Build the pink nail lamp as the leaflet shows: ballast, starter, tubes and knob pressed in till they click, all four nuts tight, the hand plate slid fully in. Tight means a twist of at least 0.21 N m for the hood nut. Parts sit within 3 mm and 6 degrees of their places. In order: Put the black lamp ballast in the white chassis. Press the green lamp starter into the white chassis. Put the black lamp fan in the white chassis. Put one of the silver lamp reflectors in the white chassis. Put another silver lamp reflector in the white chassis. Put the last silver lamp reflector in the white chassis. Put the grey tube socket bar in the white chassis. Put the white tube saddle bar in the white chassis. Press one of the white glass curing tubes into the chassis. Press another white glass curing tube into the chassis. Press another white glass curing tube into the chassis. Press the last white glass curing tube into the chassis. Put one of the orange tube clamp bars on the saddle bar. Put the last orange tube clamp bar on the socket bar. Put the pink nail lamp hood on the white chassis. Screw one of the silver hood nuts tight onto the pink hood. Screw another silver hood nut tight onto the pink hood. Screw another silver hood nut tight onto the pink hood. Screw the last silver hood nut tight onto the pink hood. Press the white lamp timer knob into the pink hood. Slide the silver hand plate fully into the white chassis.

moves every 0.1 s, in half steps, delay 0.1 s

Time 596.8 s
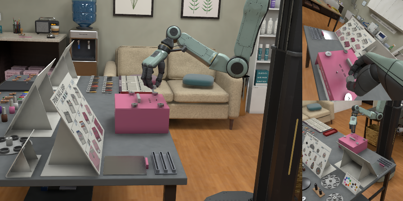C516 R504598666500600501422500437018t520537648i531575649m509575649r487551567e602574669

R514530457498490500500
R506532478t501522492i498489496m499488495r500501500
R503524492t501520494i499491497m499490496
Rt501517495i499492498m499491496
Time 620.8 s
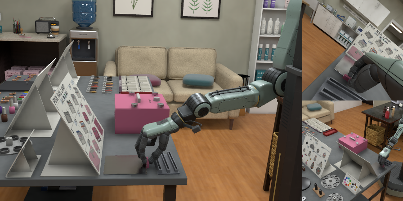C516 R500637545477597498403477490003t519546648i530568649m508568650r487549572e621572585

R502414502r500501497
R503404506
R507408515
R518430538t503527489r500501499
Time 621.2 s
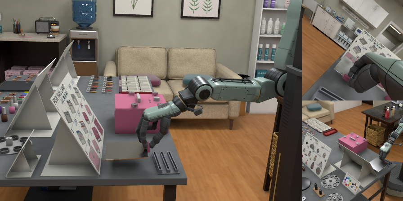C516 R501620545477597497403477490003t520546648i530568650m508568650r487550568e623572585

R530454561500500502500
R542470580
R549478593500500502500
R551486595500500502500
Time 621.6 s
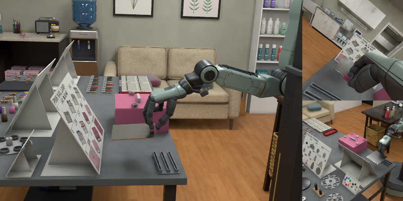C516 R507608558476597497404476490003t520546648i530569650m508568650r487551568e631574590

R549488595
R549488597502500502500
R549488597
R551490597500500502500
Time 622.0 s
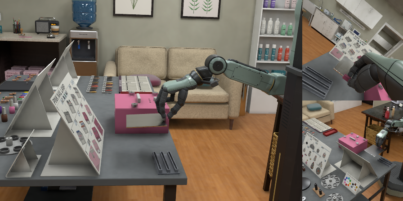C516 R518605579474597497404474490003t520546648i530569650m508568650r487551568e646574593

R551492595
R547494593502502502500
R546494589
R544496587502500502500
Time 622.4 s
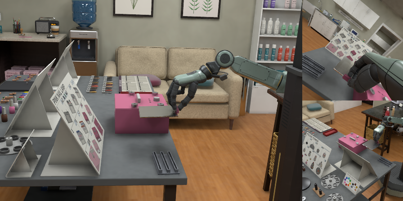C516 R529603600472596496405472490003t520546648i530569650m508568650r487551568e655574589

R544498587
R544498585
R544498585500500500500
R544500587
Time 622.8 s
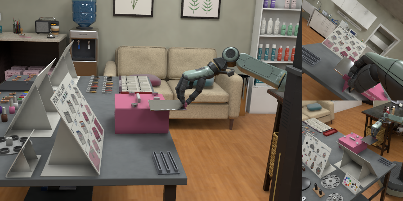C516 R539602619471596496405471489003t520546648i530569650m508568650r487551568e655573584

R544502589502500500500
R545504593
R549504595500500500500
R549506595
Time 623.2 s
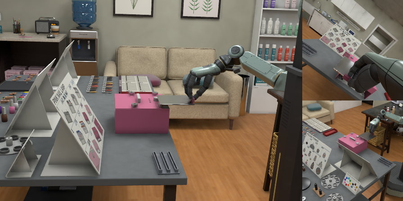C516 R549602639469595496406469489003t520546648i530569650m508568650r487551568e649574585

R546512589500500500500
R539522574
R525548551500502500500
R513574529
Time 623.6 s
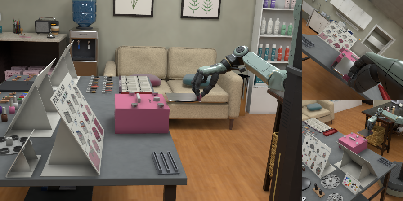C516 R559605658468595496406468489003t520546648i530569650m508568650r487551568e642574592

R507590513t502526489i498486494
R502590502
R500578500
R502558500
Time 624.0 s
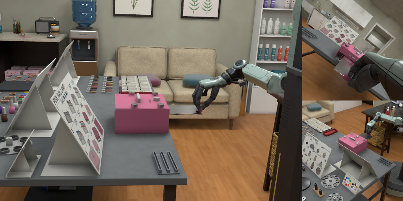C516 R561623661468595495406468489003t519546648i531568649m508568650r487551568e642574594

R502538500
R500522500502500500500
R500508498
hold
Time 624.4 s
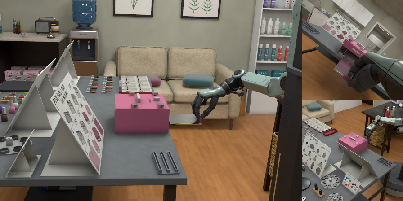C516 R561633662468595496406468489003t519546648i531568649m508568650r487551568e641574595

R500500500
hold
hold
hold
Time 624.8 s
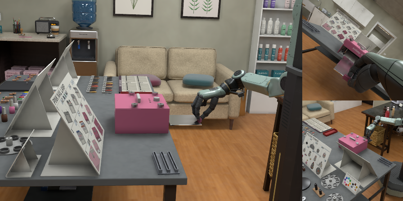C516 R561634661468595496406468489003t519546648i531568649m508568650r487551568e641574595

hold
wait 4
R502498500500500504500
R504498500501498508500
R506498499501498510500
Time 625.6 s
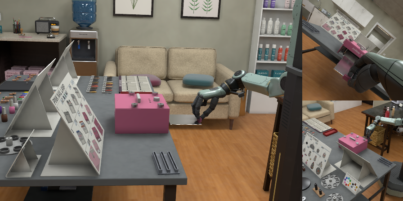C516 R561633662467594496407466489003t519546648i531568649m508568650r487551568e641574595

R506498499501500510500
R504500500501500508500
R502500500499498506500
R502500500
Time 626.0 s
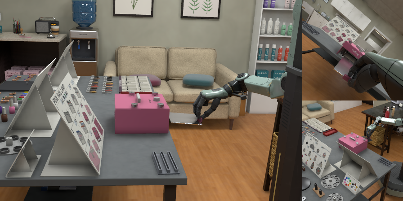C516 R562633661460592497409460488003t519546648i531568649m508568650r487551568e642574594

hold
hold
hold
hold
hold
